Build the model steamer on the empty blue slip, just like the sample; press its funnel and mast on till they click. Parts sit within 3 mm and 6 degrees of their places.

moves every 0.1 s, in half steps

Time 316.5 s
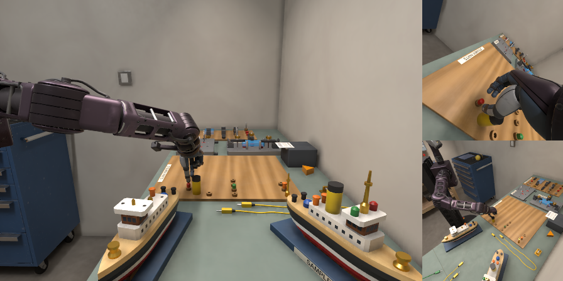C515 R482575427504600505504495600022t513522604i520556605m505557606r492534555l482532550e432514362

hold
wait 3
R498514501
R498526501
R498532501
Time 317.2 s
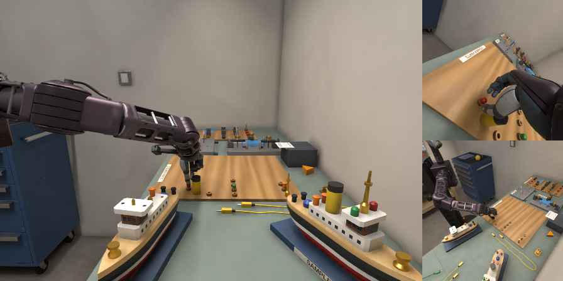C515 R482579427504600505504495600022t513522604i520556605m505557606r492534555l482532550e432514363

R499526502
R498514501
R498504501
hold
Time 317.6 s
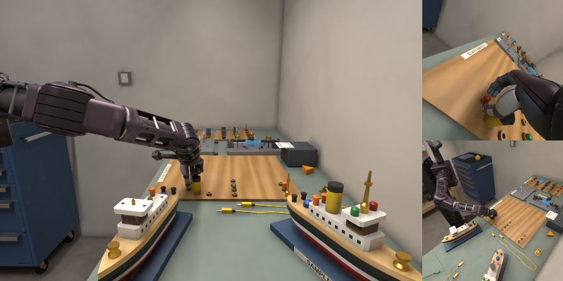C515 R482581427504600505504495600022t513522604i520556605m505557606r492534555l482532550e433515364

hold
Rt499505500i500495500m500494500
hold
Rt500505500i500495500m500494500
Rt500505500i500495500m500494499
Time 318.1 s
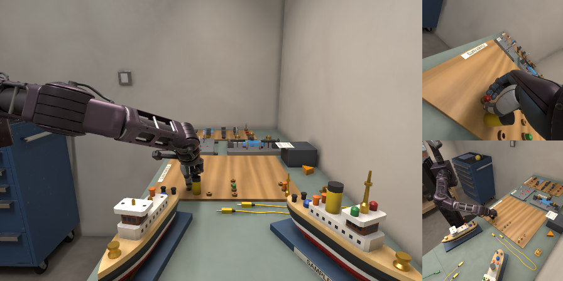C515 R482581427504600505504495600012t513527605i520551605m505551606r492534555l482532550e433515364

Rt500504500i500495500m500494500
Rt500505500i500495500m500494500
Rt500500499i500499500m500495500
Rt500503499i499497499m500499499
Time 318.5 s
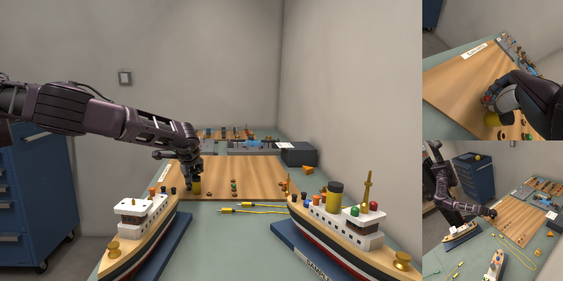C515 R482581427504600505504495600006t512528605i521549606m506545606r492534555l482532550e433515364

Rt501507498i499495498m499498498r500500499l500500498
Ri499496499m500500499r500500497
R498492501m500499499
R498478501l500500498
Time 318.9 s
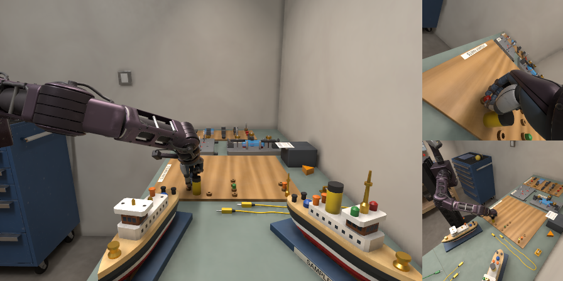C515 R482581427504600505504495600004t512530604i521549606m505545605r492534553l482532548e433515364

R498462499t501505499i499495498r500500498
R496450499l500501498
R495438488500504500500
R492422471500508500500
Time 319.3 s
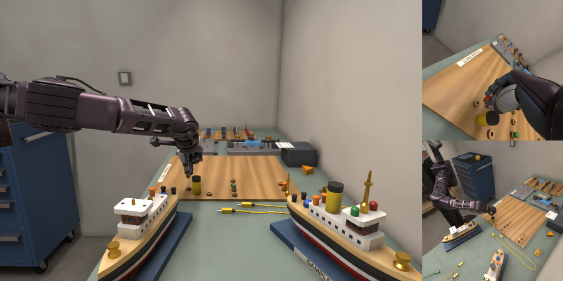C515 R482570425504600505505495600004t512530605i521549606m505545605r492534551l482533546e431513361

R489418445500516500500
R484430420500522500500e450484435
R481446403500526500500
R481462394500530500500t501506498i498495498m500499500r499501499l500501499
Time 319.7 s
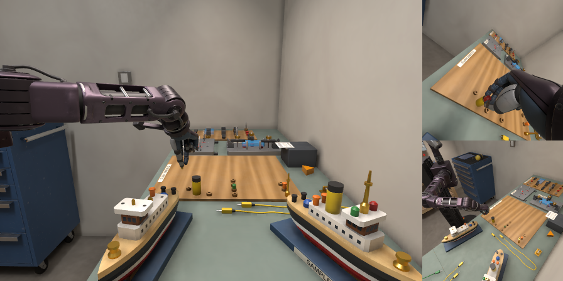C515 R479557409505600505521494598004t512530605i521549606m505545605r492534551l482533546e421509349

R480470392499530502500t501507498i498494498
R480474392499530502500t501508497m500498499r500501498l500501499
R480474392500530500500t502507498m500499500l500500499
R480474392500530500500t502505498
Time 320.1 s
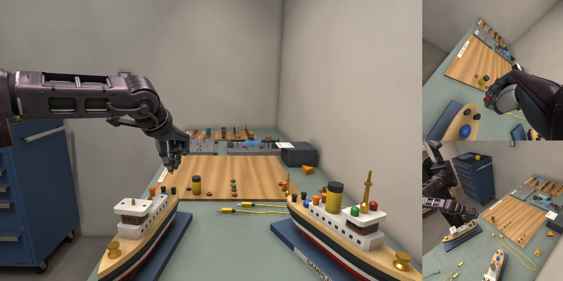C515 R475552386506600504541494591004t512530604i520549606m506545605r492535549l482534545e407506337

R480474392500530500500r500500501
R483474390500532500500
R482474392500532500500l501500501
R482474392499530502500
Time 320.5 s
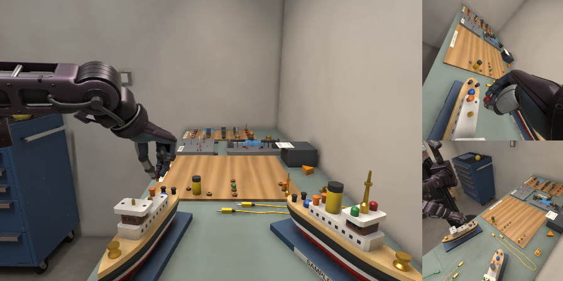C515 R472547364507600503560494580004t512530604i520549606m505544605r492535550l482534545e393503331

R482476399499528502500
R485478412498526499500
R488490436498520499500
R492510464498512499500
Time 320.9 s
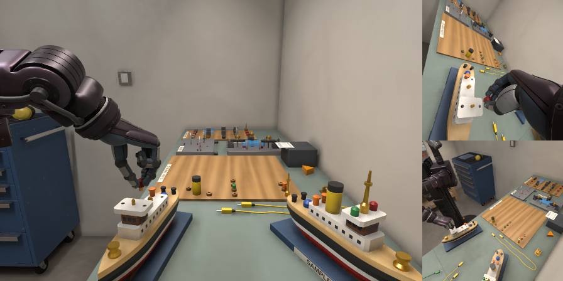C515 R469544348507600502572494569004t512530604i520549606m505544605r492535550l482534545e385502329

R498520485500506500500
R501514498
hold
R499500504498500501500
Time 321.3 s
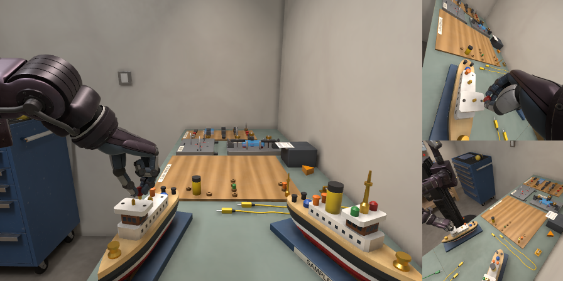C515 R469546346507600502573494568004t512530604i520549606m505544605r492535550l482534545e384503328

hold
hold
hold
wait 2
R500500506t500506498
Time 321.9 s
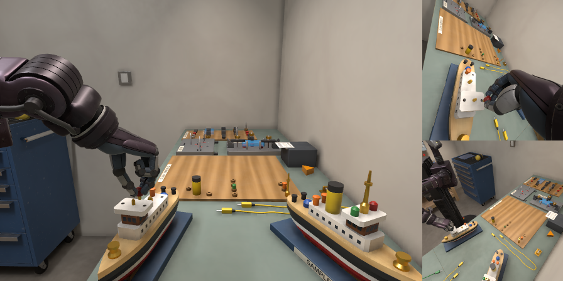C515 R469546346506600501573495568004t512530604i520549606m505544605r492535550l482534545e384503328

hold
hold
hold
hold
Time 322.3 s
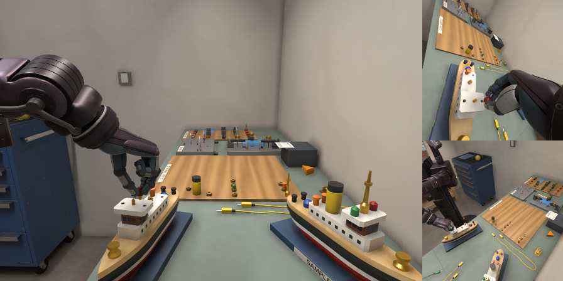C515 R469547346506600501573495568004t512530604i520548606m505544605r492535550l482534545e384503328

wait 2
R503508505501500498500
R504516507501500496500
R505516506
R503510503t502506499
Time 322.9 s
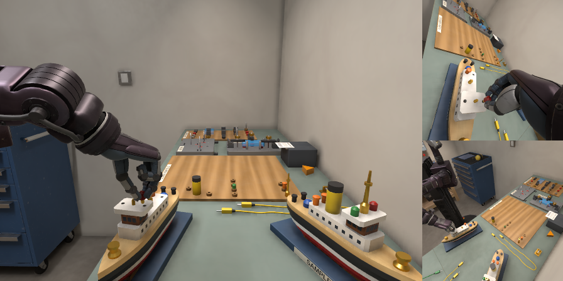C515 R470549347508600502573493568004t512530604i520548606m505544605r492535550l482534545e385505328

R503506503
R503504505
R503504505
R501504502
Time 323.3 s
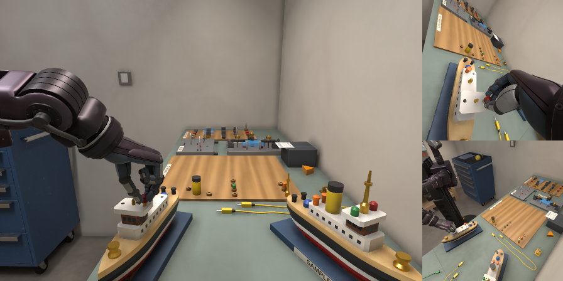C515 R470550347508600502573493568004t512530605i520548606m505544605r492535550l482534545e385505328

hold
R499502502
hold
hold
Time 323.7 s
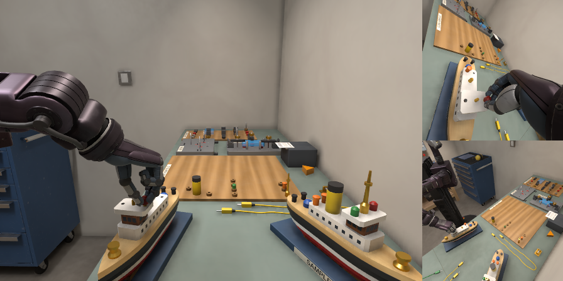C515 R470551347508600502573493568004t512530605i520548606m505544605r492535550l482534545e385506328

R499500504
hold
hold
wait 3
R499502502
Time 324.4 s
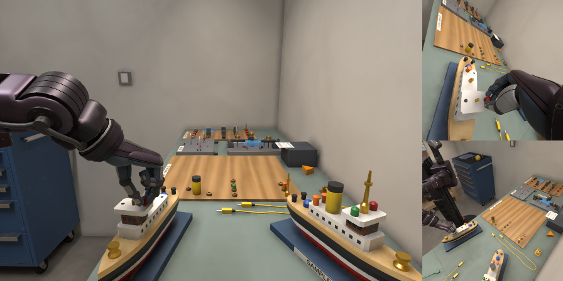C515 R470551347508600502573493568004t512530605i520548606m505544605r492535550l482534545e385506328

R500504500
hold
hold
R499500504
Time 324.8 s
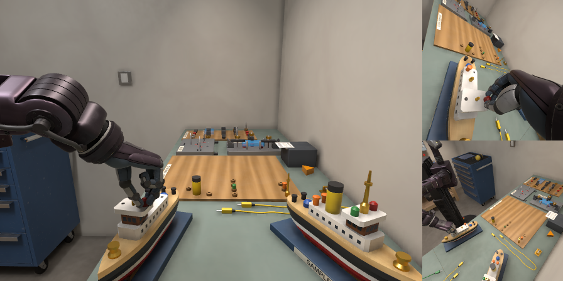C515 R470552347508600502573493568004t512530605i520548606m505544605r492535550l482534545e385506328

hold
hold
hold
Rt501503499i500497499
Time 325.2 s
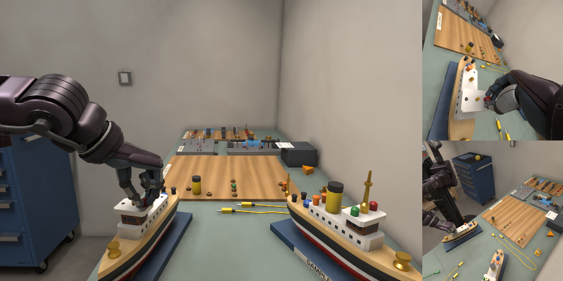C515 R470552347508600502573493568004t512530605i520548606m505544605r492535550l482534545e385506328

Rt500501500i500499500
Rt500498500i500502500m500502500
Rt500496500i500504500m500505500
Rt500493500i500507500m500511500r500500501l500500501
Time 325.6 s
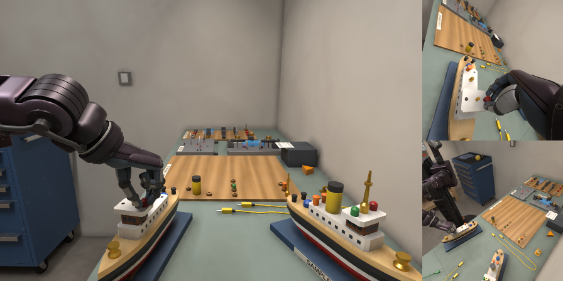C515 R470552347508600502573493568010t512527605i520551606m505548605r492535550l482534545e385506328

Ri500506500m500510500r500499503l500499502
Rt501498500i500503500m500506500r500499504l500499503
Rr500498503l500499502
R499490504r500500502l500499502
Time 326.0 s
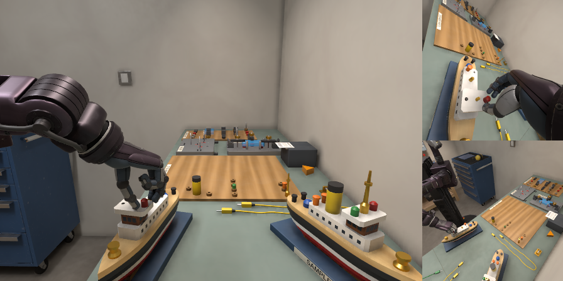C515 R470552347508600502573493568020t513523605i520556606m505555605r492534554l482533548e385506328

R499474504r500500501l500500501
R499462504r500500501l500500501
R501460504
R508470515
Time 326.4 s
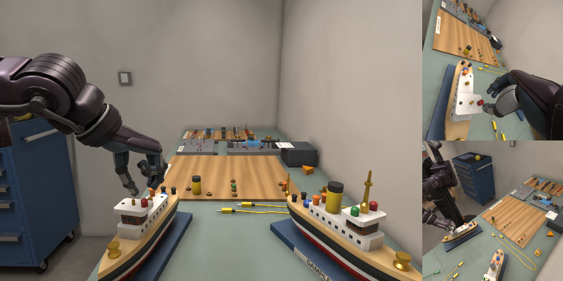C515 R470545347508600502573493568019t513524605i520556606m505555605r492534555l482533549e385504328

R519486533502500501500
R534504554
R549516575501500502500
R555522587
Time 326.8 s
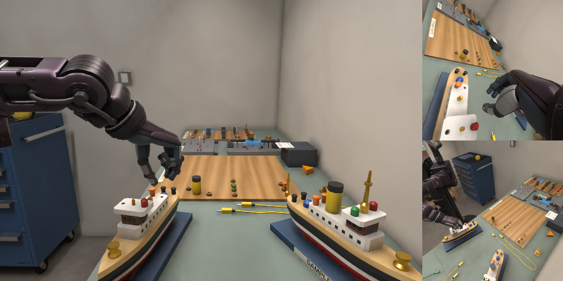C515 R478546358507600503573493568019t513524605i520556606m505555605r492534555l482533549e392502331

R559524595
R559524595502500501500
R561524596
R561526596501500502500
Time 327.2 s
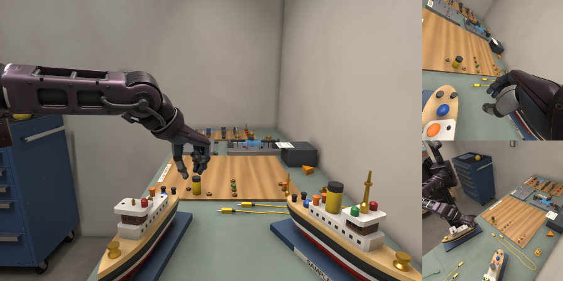C515 R490551377505600504573493568019t513524605i520556606m505555605r492534555l482533549e407503338

R559526595
R559526595502502501500
R559524595502502501500
R559524595502500501500
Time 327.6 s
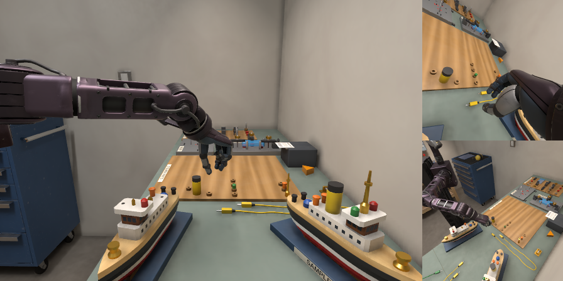C515 R502556395504600505573494568019t513524605i520556606m505555605r492534555l482533549e422507350

R560526593
R560526593502500501500
R559524595
R553522587502500501500
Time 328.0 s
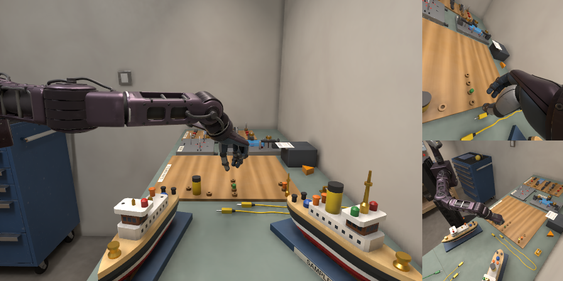C515 R515562414502600506573494568019t513524605i520556606m505555605r492534555l482533549e434514367

R547520574
R533522551500500500500
R518528530
R505524512
